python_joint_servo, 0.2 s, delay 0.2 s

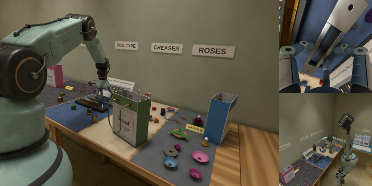R joints -26 57 65 -5 52 28, 555 286 19, 0 -1 -100, 100 2 0, 51, tips 0 -41 141, 23 18 134, -24 18 135. Torso joints 279. Base. Camera -151 -429 396, 82 49 -31, 53 -85 5
arm.servo_j([-0.460, 0.990, 1.130, -0.085, 0.907, 0.494])
arm.gripper.move(0.051)
arm.move_thumb(0.000, -0.041, 0.141)
arm.move_index(0.023, 0.018, 0.134)
arm.move_middle(-0.024, 0.018, 0.135)
torso.move(0.279)
base.move(0.000, 0.000, 0.000)

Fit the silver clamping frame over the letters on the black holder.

arm.servo_j([-0.467, 0.929, 1.179, -0.083, 0.920, 0.499])
arm.gripper.move(0.036)
arm.move_thumb(0.000, -0.028, 0.138)
arm.move_index(0.022, 0.008, 0.132)
arm.move_middle(-0.025, 0.011, 0.135)
